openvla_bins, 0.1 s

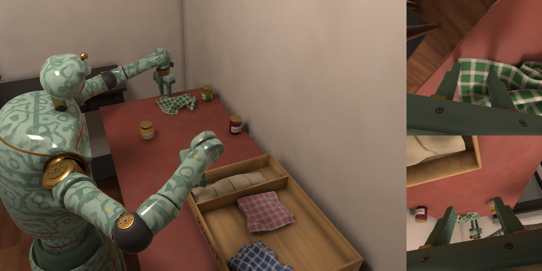R -37 83 1098, -23 24 94, -93 22 -29, 60. L -198 -218 1762, 2 80 60, 80 35 -49, 42. Base. Camera 906, -1 -80 -60

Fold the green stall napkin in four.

128 128 128 128 128 128 138 129 127 129 128 118 121 98 128 128 128
